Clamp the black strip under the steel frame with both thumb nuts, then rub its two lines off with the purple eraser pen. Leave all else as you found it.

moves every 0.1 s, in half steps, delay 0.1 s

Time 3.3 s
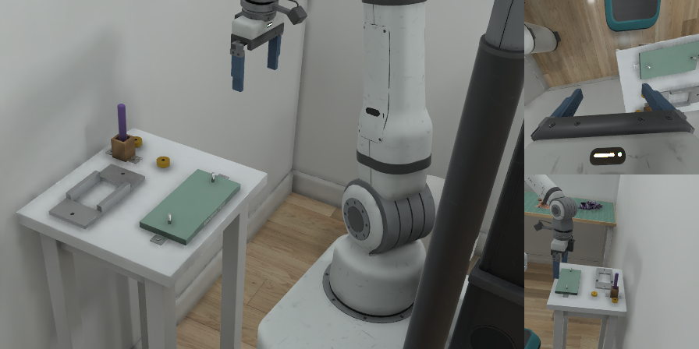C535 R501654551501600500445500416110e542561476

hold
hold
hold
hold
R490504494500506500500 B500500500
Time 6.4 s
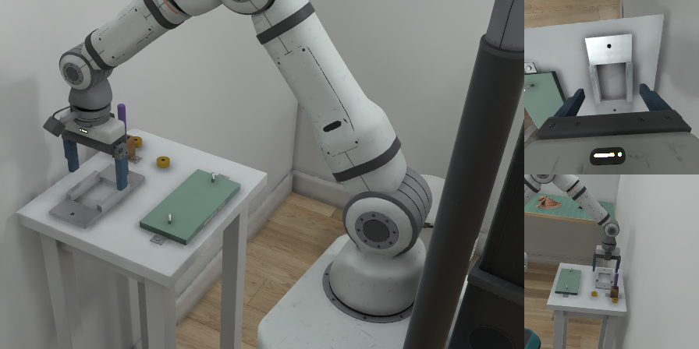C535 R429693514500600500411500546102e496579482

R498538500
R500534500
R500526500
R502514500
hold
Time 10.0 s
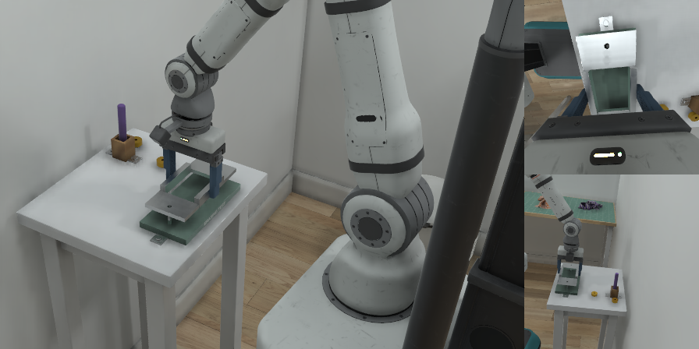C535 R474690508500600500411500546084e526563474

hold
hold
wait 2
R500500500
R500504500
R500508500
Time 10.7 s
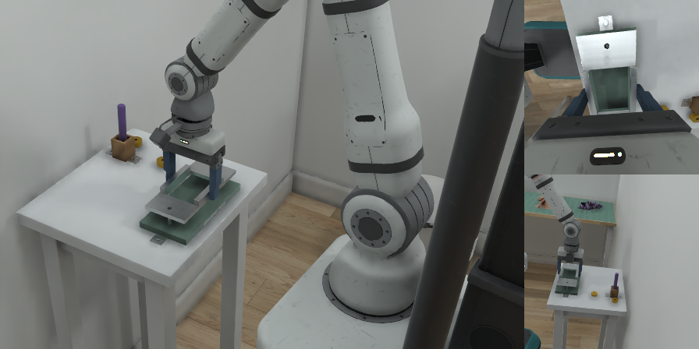C535 R474691508500600500411500546084e525564474

R500510500
R500510500
R500508500
R500504500
R500500500
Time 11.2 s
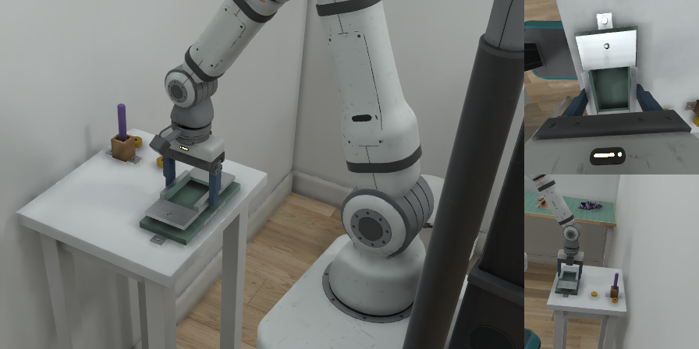C535 R474695508500600500411500546084e523565476

R500498498
hold
R502496498
R504496500
hold
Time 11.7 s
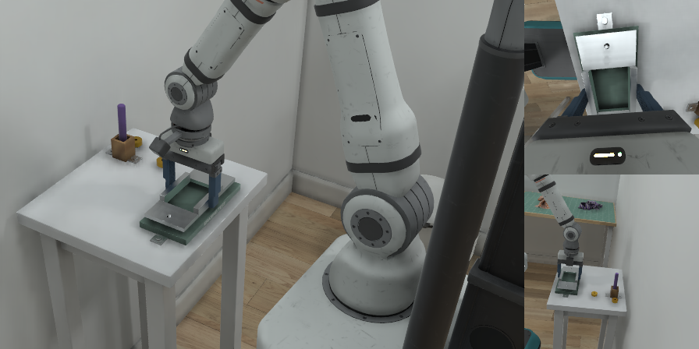C535 R474695508500600500411500546084e523565476

R502498502
R500500502
R498502500
R498506500
R498510498
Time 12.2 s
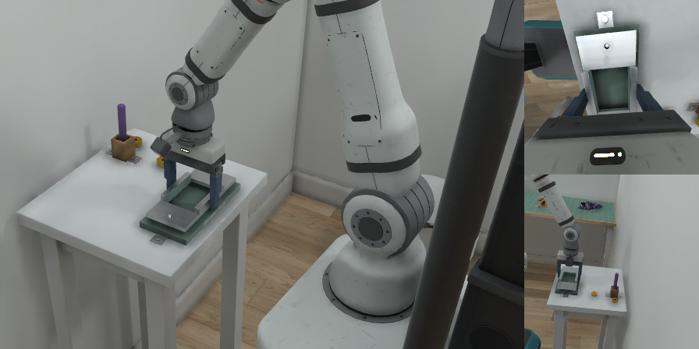C535 R474696508500600500411500546084e522565477

R500504498
hold
hold
hold
R502500500500500500512
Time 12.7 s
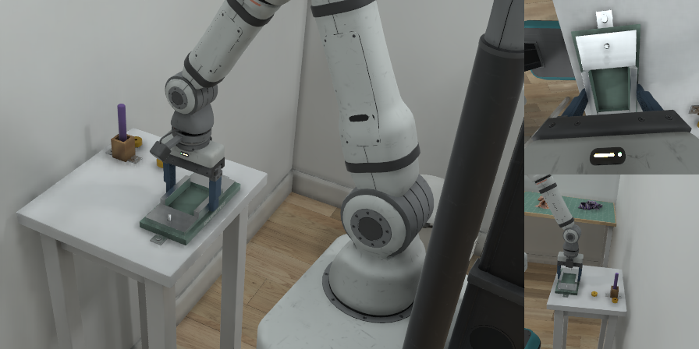C535 R474697508500600500411500546084e521565477

hold
hold
hold
hold
hold
R500486500
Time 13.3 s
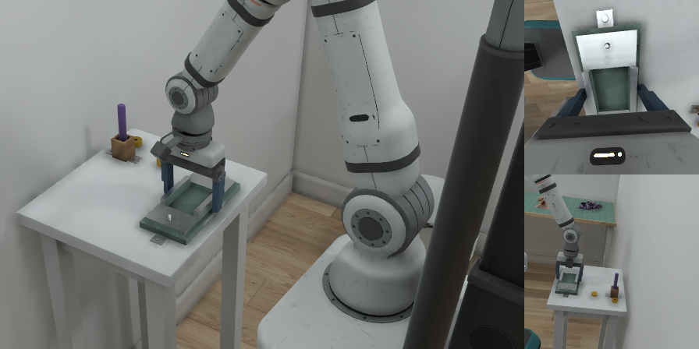C535 R474697508500600500411500546096e521565477

R498474500500498500497
R496462506500488500500
R492460516500470500500
R481472536500440500491
R475490549500410500481
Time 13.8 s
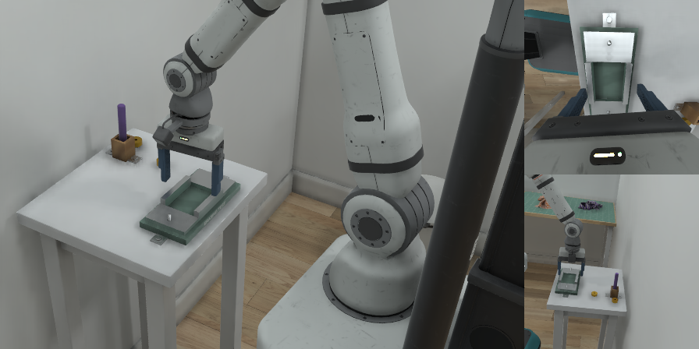C535 R472689512500600500403500523084e525564475

R471500559500398500500
R471500559500394500489
R471500557500394500500
R469502557500394500489
R469500559502394500500
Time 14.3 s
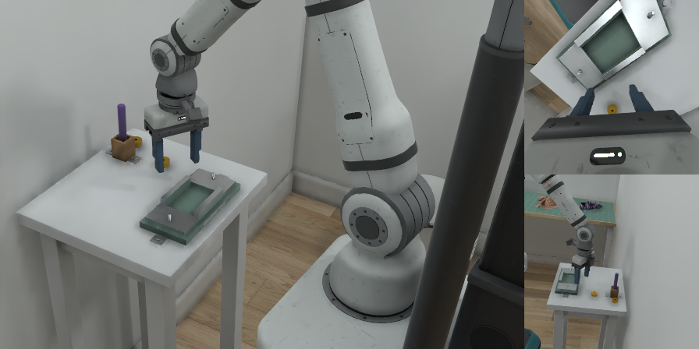C535 R464689528500600499427500432055e517569485

R471500557502394500491
R473500553500402500500
R477500547500416500500
R483500534502438500500
R490500518502462502500
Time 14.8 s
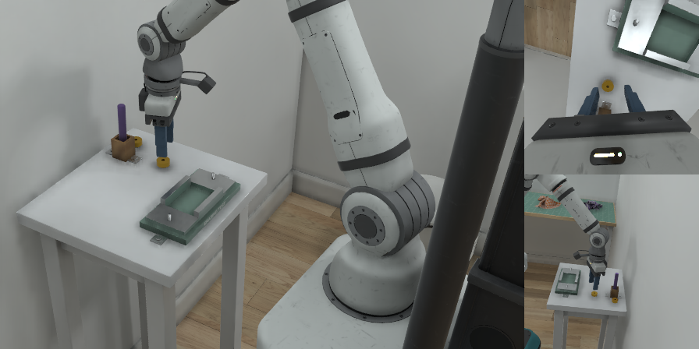C535 R457689541501600500500500400046e512574492

R496498508500482502500
R500498504500494500497
R500500500
hold
hold
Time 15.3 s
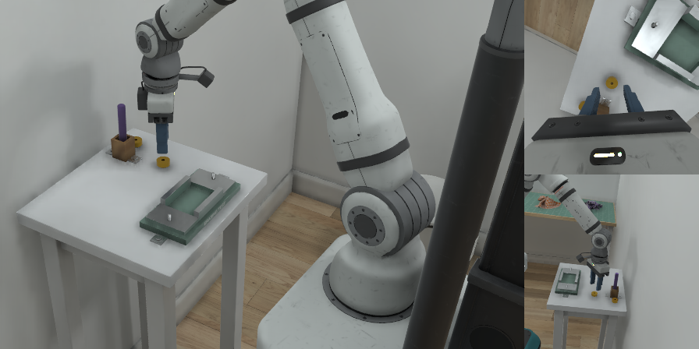C535 R456689542500600500509500400043e511575493

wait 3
R500512500
R500526500
R500540500
R500544500
R500538500
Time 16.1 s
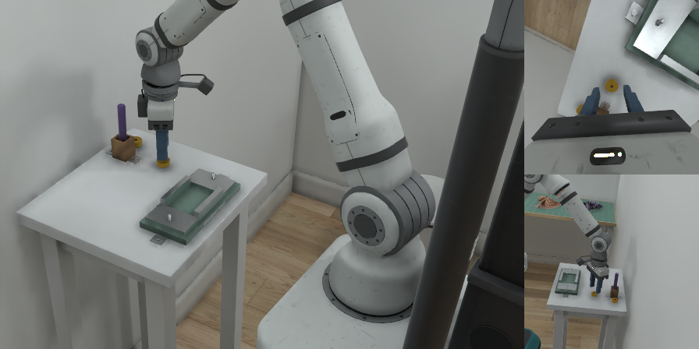C535 R456695542500600500509500400043e508577496

R500528500
R500516498
hold
hold
R502498500500502500460
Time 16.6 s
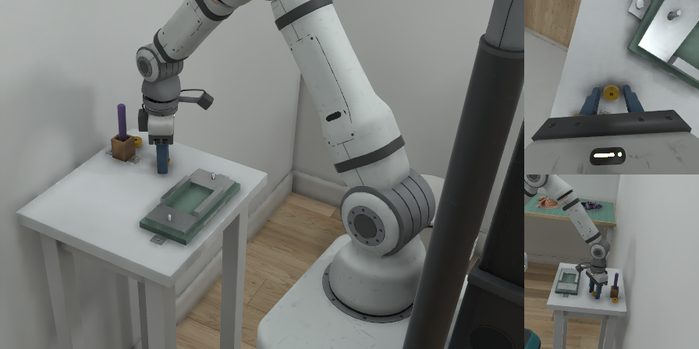C535 R456701542500600500509500400043e507579497

R502498500500502500460
R500500500500500500460
hold
hold
hold
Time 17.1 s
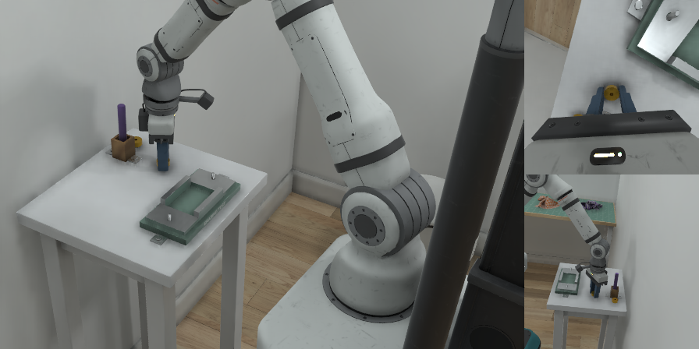C535 R456701542500600500508500400027e507579497

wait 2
R500488502
R500472500
R500452498500498500500
R500442492500490500500
R505452474500464500500
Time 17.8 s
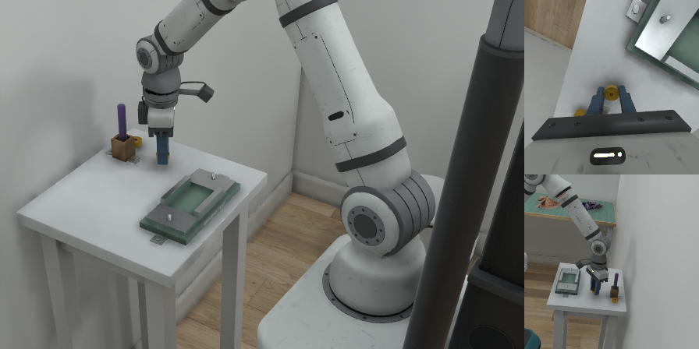C535 R456693542500600500510500400027e510575493

R509472454500436500500
R511488438500414500500
R512496430500400500500
R514500424500396500500
R514500424500396500500
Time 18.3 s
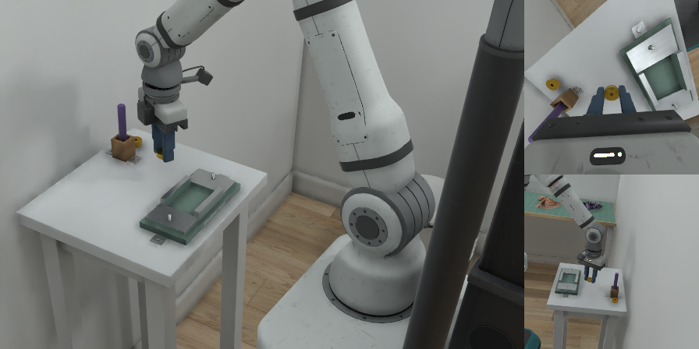C535 R459688527500600501573500432027e516569483

R514498426500394500500
R512498426500394500500
R512500424498394498500
R514500424498394498500
R514500428500398500500
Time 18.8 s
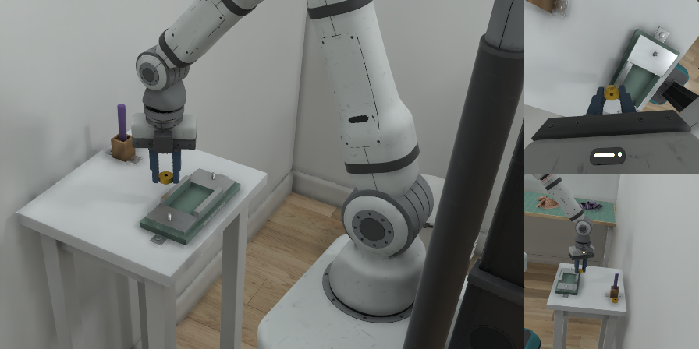C535 R462688506501600500597499524027e521565473

R512498432500404502500
R509500444498422500500
R507502462498444500500
R504506480500470500500
R502510492500488500500
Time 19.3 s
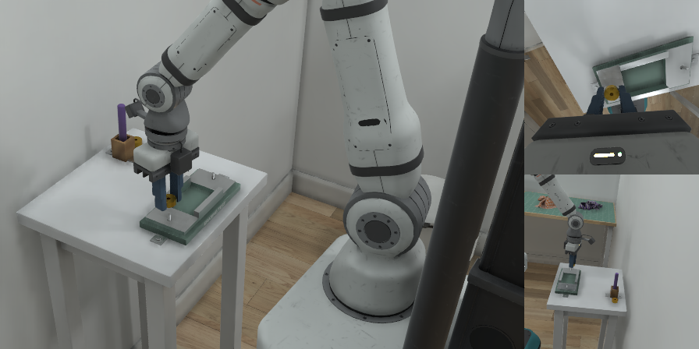C535 R465689492500600500557500582027e524563468

R500514498
R500514500
R500510500
R500508500
hold
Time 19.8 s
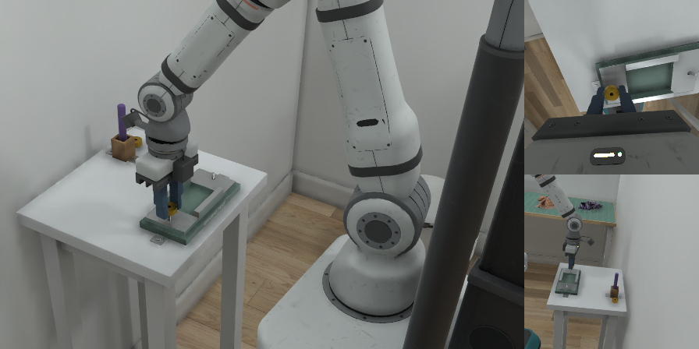C535 R465692491500600500555500583027e522564469

hold
R500500500
hold
hold
R500502500
R500506500
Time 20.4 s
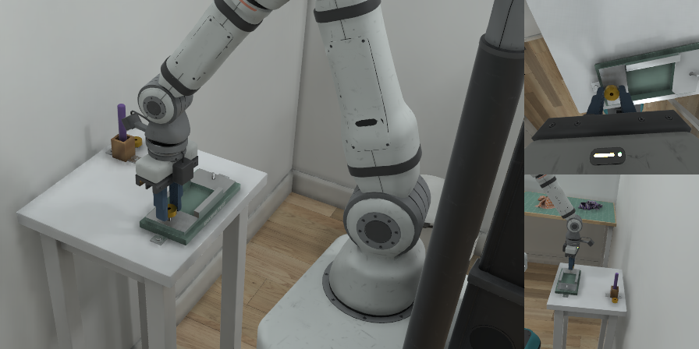C535 R465692491500600500555500583027e521564469

R500508500
R500508500500508500500
R500506500500546500500
R500502500500588500500
R500500500500608500500
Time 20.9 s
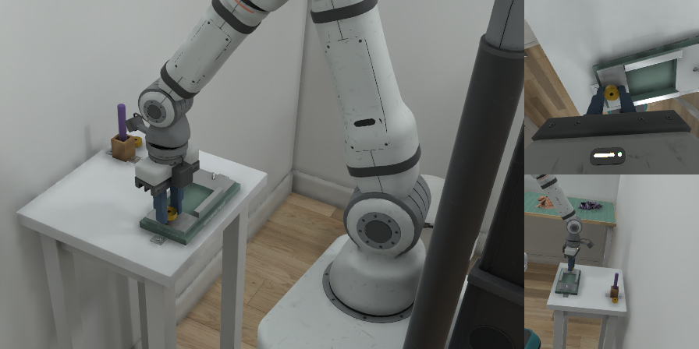C535 R465694491500600500573500568027e520564469

R500500500500612500500
R500500500500612500500
R498500500500612500500
R498500500500610500500
R498500500500610500500
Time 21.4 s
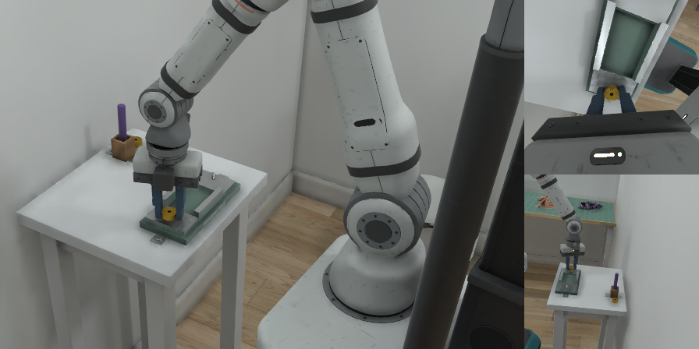C535 R465694492500600500596500471026e520564469

R498500500500612500500
R498500500500612500500
R498500500500612500500
R498500500500612500500
R496500500500612500500
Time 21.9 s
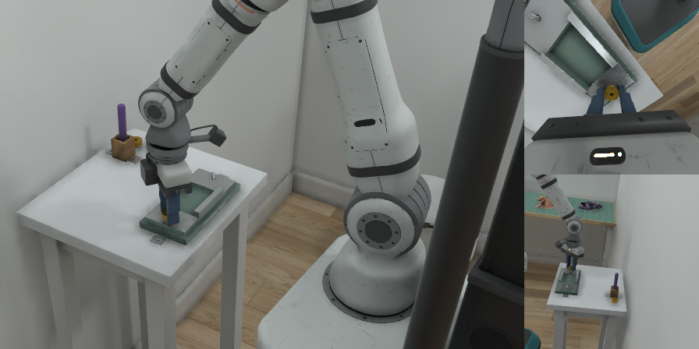C535 R465694491500600500523500403026e520564469

R496500500500612502500
R496500502500612502500
R496500502500610500500
R498500502500610500500
R498500502500612502500
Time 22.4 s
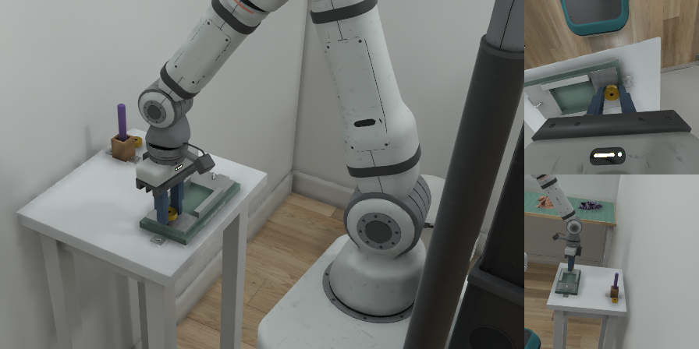C535 R465694491501600500427500431026e520565469

R498500502502612500500
R498500502502612500500
R498500502500612502500
R498500502500612500500
R498500502500612500500
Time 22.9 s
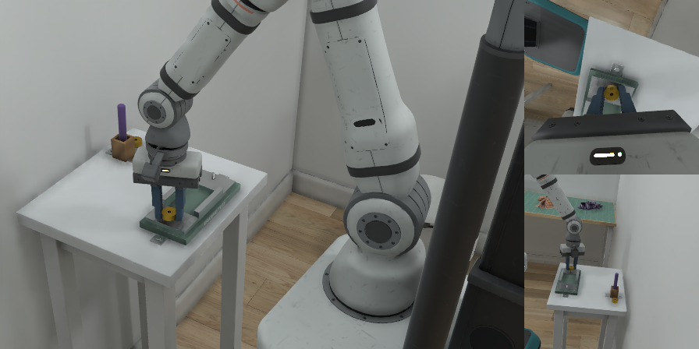C535 R465694491500600500404500529026e520565469

R500500502502612500500
R500500502500612500500
R500500502500610500500
R500500502502610500500
R500502502500604500510
